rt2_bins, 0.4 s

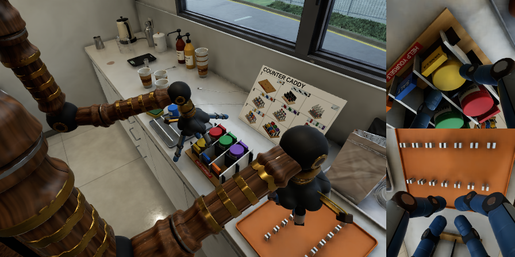R 549 -331 1056, 25 2 -97, -68 71 -16, 25, tips 0 -23 179, 22 0 178, 0 22 178, -23 0 178. L 537 120 967, 28 1 -96, -4 100 0, 44, tips 0 31 179, 144 0 160, 1 -32 179, -146 0 158. Base. Camera 174 -486 1641, 36 67 -65, 84 -54 -9

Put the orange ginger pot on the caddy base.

0 128 128 128 128 128 128 223 128 128 128 128 128 128 128 128 128 128 128 128 130 142 148 128 128 128 197 128 129 128 128 128 128 128 128 128 128 128 128 128 128 128
